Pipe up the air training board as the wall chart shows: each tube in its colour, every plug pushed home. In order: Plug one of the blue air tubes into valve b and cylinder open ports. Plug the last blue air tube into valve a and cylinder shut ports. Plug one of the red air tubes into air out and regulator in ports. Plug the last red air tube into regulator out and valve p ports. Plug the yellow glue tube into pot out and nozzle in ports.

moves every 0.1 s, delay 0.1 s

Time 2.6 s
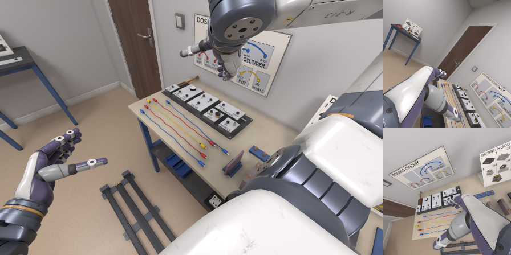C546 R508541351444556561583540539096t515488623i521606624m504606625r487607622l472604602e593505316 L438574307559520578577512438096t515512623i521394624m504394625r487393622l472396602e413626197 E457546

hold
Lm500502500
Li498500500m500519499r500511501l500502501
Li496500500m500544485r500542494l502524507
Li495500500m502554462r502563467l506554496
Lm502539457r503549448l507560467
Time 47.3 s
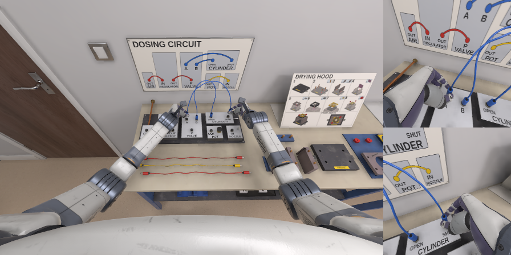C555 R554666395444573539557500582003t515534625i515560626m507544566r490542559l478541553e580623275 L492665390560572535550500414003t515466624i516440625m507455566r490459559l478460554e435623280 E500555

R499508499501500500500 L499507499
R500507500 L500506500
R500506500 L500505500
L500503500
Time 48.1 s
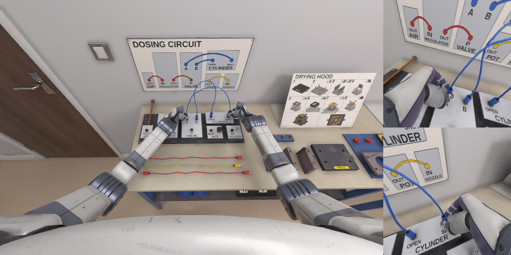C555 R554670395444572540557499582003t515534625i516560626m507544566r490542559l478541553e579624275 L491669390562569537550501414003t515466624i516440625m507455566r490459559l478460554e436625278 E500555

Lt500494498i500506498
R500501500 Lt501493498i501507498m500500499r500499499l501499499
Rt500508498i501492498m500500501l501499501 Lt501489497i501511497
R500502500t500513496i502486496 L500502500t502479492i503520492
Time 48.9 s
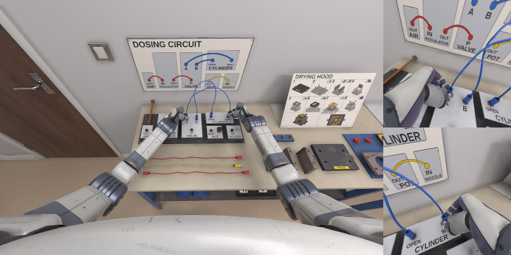C555 R554670395444572540557499582002t515535624i518559626m507545565r490543558l478541552e579624275 L491670390562569538550502414001t516464623i516441625m507455564r490458557l478459552e436625278 E500555

R499507499t503530487i502472486l500501499 L501508499r500499499
R500508500t504532484i502469483 L501510499
R500511499t506535482i505466481r500500499 L502510499
R499513499499500499500 L501511498499500500500
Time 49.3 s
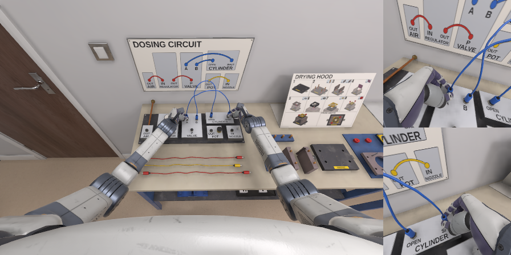C555 R554671395444572541557498582001t514536624i517559625m507544563r490543556l478542551e579624275 L492671390562568538550502414000t516464624i516441625m507455563r490457556l478458551e437625278 E500555

R499513498m500501499 L501513498
R499514497t505534483 L501514498
R499516497 L502516497
R499517497 L502517497
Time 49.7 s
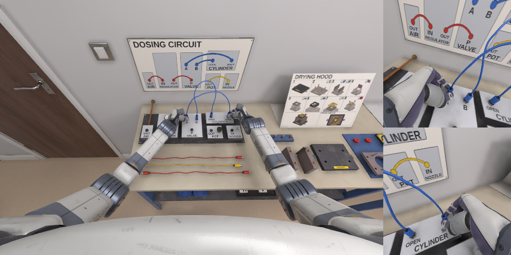C555 R554672396444572542557496582001t515537624i517559626m507545563r490543556l478542551e578624275 L492671391563567539550503414000t517463624i516441625m507455563r490457556l478458551e438625278 E500555

R499518497 L502518497
R499519497
R499518497
R499513498 L506505501t501476487i506528485m500499499
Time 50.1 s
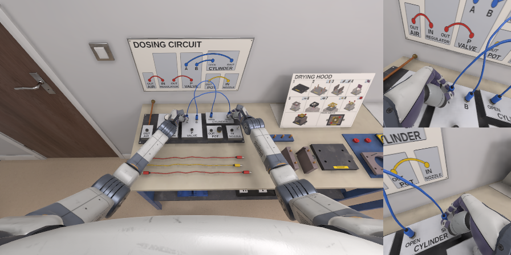C555 R554672396444571543557496582001t516537624i517560626m507545563r490543556l478542551e578624276 L490675390562569538551502414000t518453620i516445624m507455563r490457556l478458551e438626278 E500555

R500508498 L507495504t502478488i506528485
R500508498497500500500 L507495504
Lt498511504i500499502m499502512r500503510l501503508
R499508498 Li500499502
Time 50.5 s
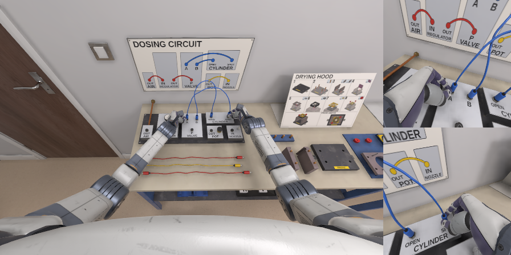C555 R554672395445572542557497582001t516537624i516560626m507545563r490543556l478542551e578624274 L490675389562569537551501414000t517453620i516445624m507455563r490457557l478458552e437626277 E500555

Li500501501
Li501503500l500500502
Li500504500
Lt501489497i502510496m500500499r500500499l500500499
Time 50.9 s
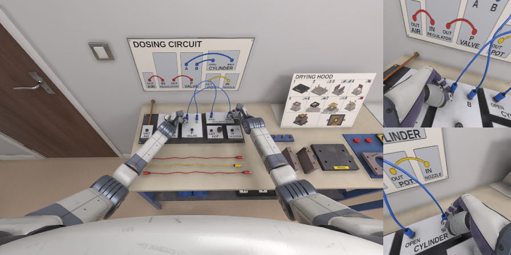C555 R554672395445572542557497582001t516537624i516560626m507545563r490543556l478542551e578624275 L490674389562569537551501414000t516463624i516446625m506457574r490460566l479461559e437626277 E500555

Lt502475490i504523488m500500497r500500497l501500498
Lt504466482i507533479l501500497
Lt504471484i507532481m500500497r500500497
Lm500500497r500500497l501500497
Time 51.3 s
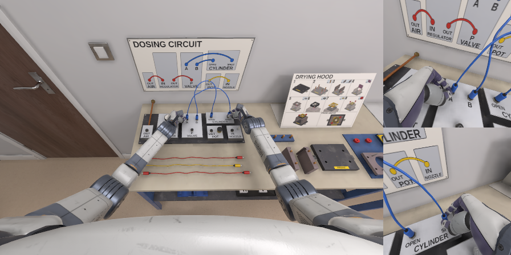C555 R554672395445572541557497582001t516537624i516560626m507545563r490543556l478542551e578624274 L490675389562569537551501414000t515455622i517448625m506457572r490460563l479461557e438625277 E500555

R500508498t502521491i503477490 L508497502t504475486i506530482l500500498
R500506499t500504499i500496499 L506498502t503488494i504517491m500500501r500500501l500500501
R500504499t499498500i496502500 L505498501t501507501i500498499m500500502
R500501501t498495500i492503499 L504499500t501516503i499488501m500499503r500500502
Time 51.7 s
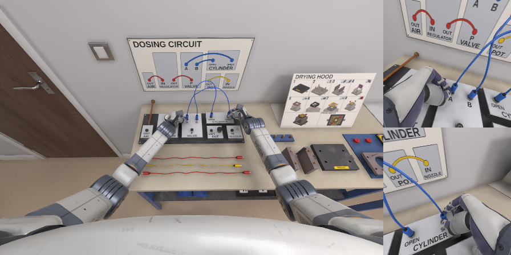C555 R554673395445573541558498582001t518537623i524561626m507545563r490543556l478542551e578624274 L490674389562569537551501414000t515455622i516447625m506457570r490460561l479461555e437625277 E500555

R500500501t499492500i497504499m500499502r500499501l500499501 L503499500t500515503i499488501m500500502r500500502l500500502
R501497501m500499505r500500503l500500503 L501499500i498488501m500500502r500500502
R501496501t500496501m499499506r500499504l500499504 L499500500i499492500r500500502l500500502
Ri500499500m500497505r500497504l501497504 Li500498500m500500501r500500502
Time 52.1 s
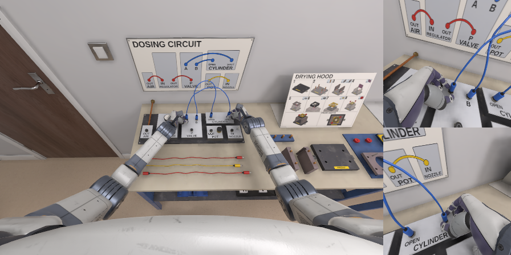C555 R554672395445573540557498582011t515529624i515566626m507544566r490542558l478541553e578624274 L490674388562569537550501414011t515471625i515434625m506456573r490460565l479461558e436626276 E500555

Ri500499500m500498504r500498505l501498504 L499500500i500501500
R500499500m500499504r500499505l501499504 L500498500i500502500
R500496501r500501503 L502494502i500502500
R501491501r500500502 L504487504e496496506
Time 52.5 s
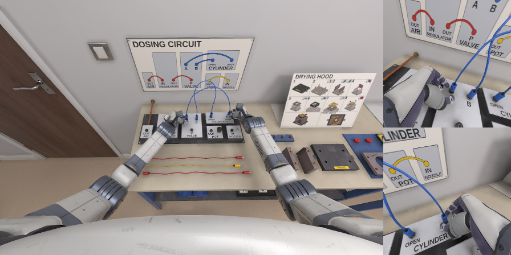C555 R554671395445573540557498582011t515528625i515566626m507542572r490540564l479539558e578624274 L490674388562569537550501414012t515472625i515434625m506456574r490460566l478461559e436626276 E500555

R501488502m500501501 L505482505
R501489502m500501501e506498501 L504484505
R500492501m500501501 L503488504
Rm500501501 L501494502
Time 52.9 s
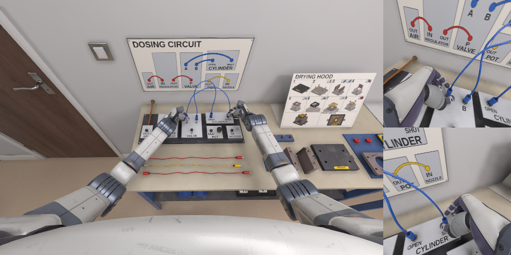C555 R554667396445573540557498582011t515528625i515566626m507543573r490540566l479539559e580624274 L492667390562569537550501414011t515472625i515435625m506456574r490460566l478461559e435624278 E500555

R500499500
hold
hold
hold
Rt500505500i500495500 L500500501t500494500i500504500
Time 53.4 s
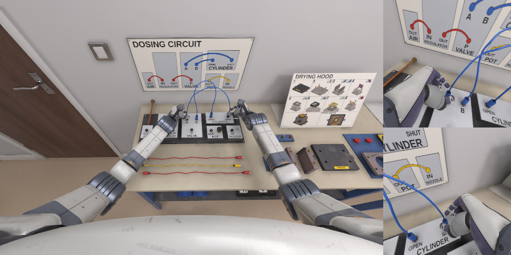C555 R554666395445573540557498582011t515528625i515566626m507543574r490540566l479539559e580623274 L492666390562569537550501414011t515472625i515435625m506456574r490460566l478461559e435624278 E500555

R499500500
Rt499505500i500494500 L501500501t500494500i500505500
Rt500505500i501494500 Lt500494500i501505500
Rt500505500i501495500 Li501505500
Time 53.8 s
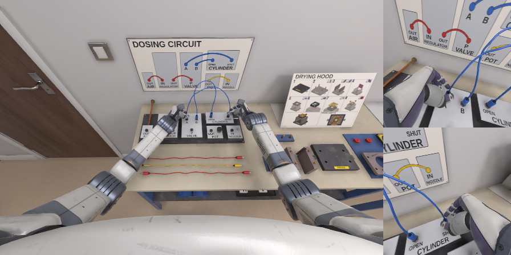C555 R554666396445573540557498582003t515534625i515560626m507544574r490540566l479539559e580623274 L492666391562569537550501414003t515466625i516439625m506456574r490460566l478461559e435624279 E500555

R500501500t501504499i501495499 Lt500497499i500502499
R500503500t500501500i500499500 L499503500t500493498i500507498m500500499r500499498l500500499
R500506500t500501500i500499500 L499507500t500489496i501510497m500500497r500500497l501500497
R501510500i500498500 L499510499t500492497i501507498r500500497
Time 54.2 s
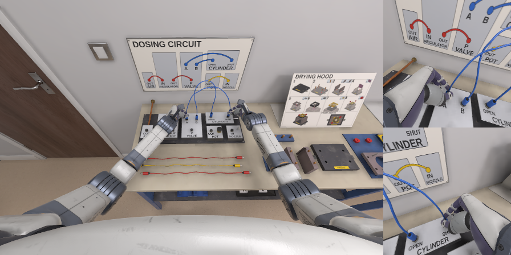C555 R554667396444573541557498582000t516537625i516557626m507544574r490540566l479539559e580623275 L492667391563568538550502414000t516461624i516444625m506456573r490460564l479461558e435624279 E500555

R501513500t499505498i501494498m500500499r500500499 L498514499t500492497i501507497m500500497r500500497l501499497
R500516501t498506498i501493498m500500497r500500497l501500497 L497517499t500491497i502509497m500500497r500500497
R499518501t498505498i500494498 L497519499t499489497i501510497m500500497r500500497l500499498
R499518499t498505499m500500497r500500497 L499518499m500500497r500500497l500500498
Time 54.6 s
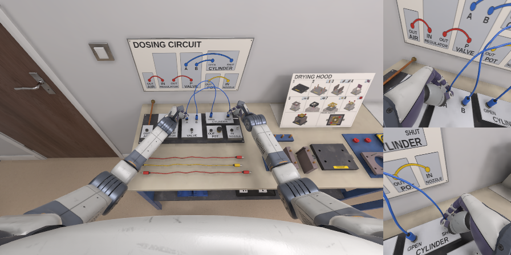C555 R554668397444572542557497582000t518537624i517555626m507544572r490540564l479539557e579623277 L492668392563567539550503413000t518461624i517444625m506456569r490460561l479460555e436624280 E500555

R500516498i500495499m500500497r500501498l500501499 L501517499i501510497m500500497l500500498
R501513498l500501499 L501516501t498490496m500500497r500499497l500499498
R502513499t498504499i501496499 L500514502t498491497i502508497m500500497
R502514501 L498514502t498493498i501506498m500500497l500499499
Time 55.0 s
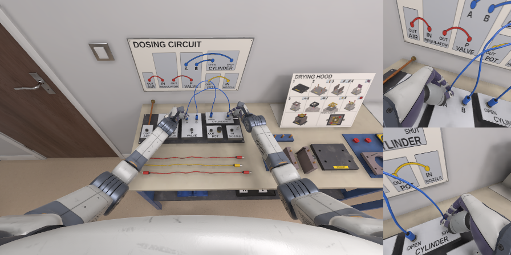C555 R554669397444571542557497582000t518537625i516555626m507544569r490541561l479540556e579623276 L492669392563567539550503414000t519461624i517445625m506456565r490459558l479459552e437624280 E500555

R501514502t497504499i500497499m500500501r500500501l500500501 L497513501t497493498r500498499
R499513502t497504499m500500502 L497513500t497492497
R498513501r500500502 L497513499m500499500
R499512500t497504499m500500502l501499501 L498512499
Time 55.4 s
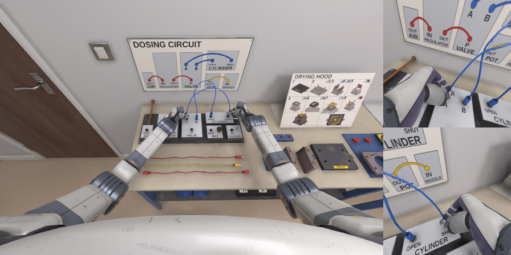C555 R554669397444572542557497582000t518536625i517554626m507544570r490541563l478540556e579623277 L492669392563567539550502414000t519461624i517445625m506456563r490457557l478459552e436624280 E500555

R500511499i500499500 L499511500
R500508499m500500502r500500501l500500501 L500507500t497490497i500508497
R499504500l500500501 L500504500
Rt497503499r500500501 L499504500i501509497
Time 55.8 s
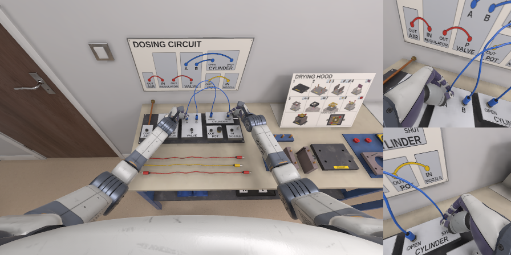C555 R554669396444572541557497582000t518536625i517555626m507543572r490541564l479539558e579623276 L492669391563568538550502414000t518461624i516445625m506455563r490457557l478459552e437624279 E500555

hold
Li501507498m500500499r499499499l500499499
Lt498492497
L499505500t498493498i501506498m500501500
R500504500t498502499i500499499l500500501 L499504500t498495498i501504498m500501502r500501501l501501501
R500503500t498497500i499504500m500500501r500500501 L499503500t498502499i500498499m500500504r500500503l501502503
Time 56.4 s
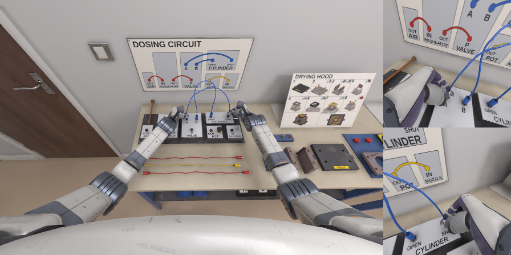C555 R554669396444572541557498582000t517536625i516555626m507544573r490541565l479539558e579623275 L492669391563568538550502414000t518462624i517444625m506456563r490457556l478458551e436624279 E500555

R500502500t498492500i499510500 Lt497509500i498491500m500501509r500502507l500501505
Rt498491500i499511500m499500501r500500501 L499502500t497512500i498489501r500502508l500501505
R500500500t498492499i499509499 L500500500t498511500i499490501m500500503
Rt499496500m500500501 Lt499506500i500495500m500500502r500501503
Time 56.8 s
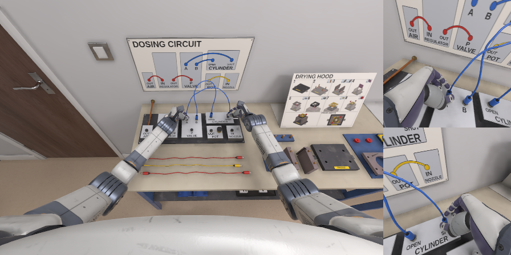C555 R554669395445573540557498582012t515527625i515566625m506544574r490541566l478539559e579623274 L491669390562569537550501414013t515473624i515434625m507456572r490459564l478460557e436624278 E500555

Rt500499500i500502500 Lt500501500i500499500m500500502r500500502l500500502
Lr500500501
R501497499 L498498499m500500501
R504493496 L494494497l501501501
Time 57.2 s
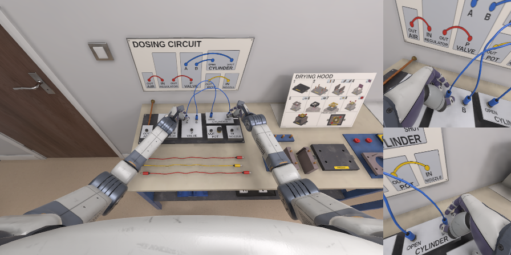C555 R554669396444573540557498582015t515526625i515568625m506544574r490541566l478539559e579623275 L492669391562569537550501414014t515474624i515432625m507457573r490460566l478460559e436624278 E500555

R509488492500500499500 L489489492500500501500
R512483486499499498500 L484484486499501502500e475500491
R512480479498498495500 L480480481498501505500e468498490
R511479473498497492500 L477480476498502509500
